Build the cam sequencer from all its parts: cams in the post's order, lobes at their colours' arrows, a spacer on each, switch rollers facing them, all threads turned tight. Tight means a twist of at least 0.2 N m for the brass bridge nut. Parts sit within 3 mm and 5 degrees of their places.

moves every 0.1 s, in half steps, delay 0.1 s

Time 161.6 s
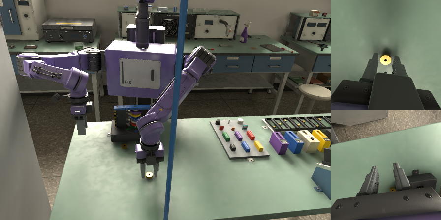C530 R423651456500600500486500599036e357603508 L491674421500600501401501483036e536581481

hold
L500500500
hold
hold
R504496502 L500500500500500500464
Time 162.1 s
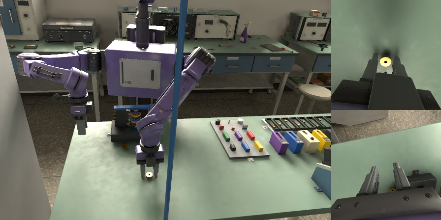C530 R423651456500600500486500599036e357603508 L491674421500600500401500483036e535581481

R511494501 L500498500
R527496503 L500494500
R543502507500494500500 L500486503
R558510508500480500500 L499462508e514480509
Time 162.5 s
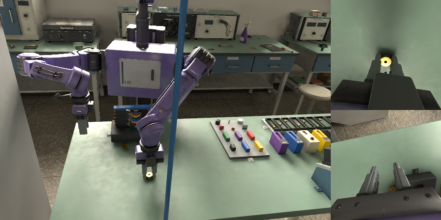C530 R426650456500600500485500599036e359603506 L491674421500600500401501483024e535581481

R565516510500464500500 L500436521e518460521
R567520510500448500500 L498408544500496500500e529434539
R566524512500436500500 L499392572500492500500e533414556
R563526511499428498500 L496386599500488500500e536402572
